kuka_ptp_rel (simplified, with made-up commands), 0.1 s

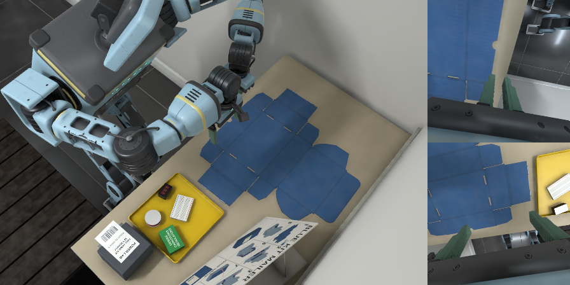R joints 130 -2 -87 83 -85 94 -93, 468 87 203, 11 -2 -99, -3 -100 1, 110. L joints 141 66 -119 134 91 -78 -31, 374 288 96, 0 1 -100, -100 10 0, 15. Torso joints 388. Base. Camera 851 -546 1330, -29 43 -86, 80 60 3

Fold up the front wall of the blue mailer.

R: PTP_REL {A1 -1.79, A2 -1.79, A3 -1.88, A4 -4.07, A5 -2.44, A6 -2.07, A7 -1.99}
L: PTP_REL {A1 -2.32, A2 -0.67, A3 -0.77, A4 0.12, A5 -2.83, A6 1.51, A7 2.07}
L: GRIP(0.0)
